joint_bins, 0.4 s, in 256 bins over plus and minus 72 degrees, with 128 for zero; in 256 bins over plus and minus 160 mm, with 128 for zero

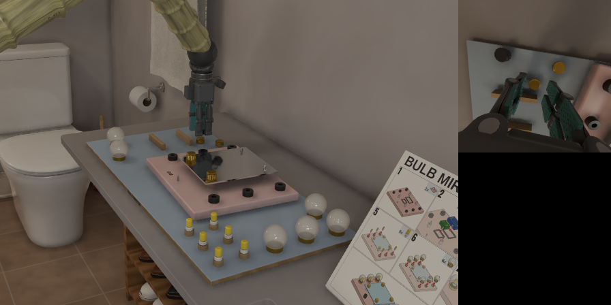R joints 121 3 22 77 -26 -50 45, 886 -74 64, 0 0 -100, -32 -95 0, 40. Torso joints 568. Camera -125 -1363 652, 61 70 -38, 76 -65 4

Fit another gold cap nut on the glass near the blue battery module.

127 128 128 128 128 128 128 92 128
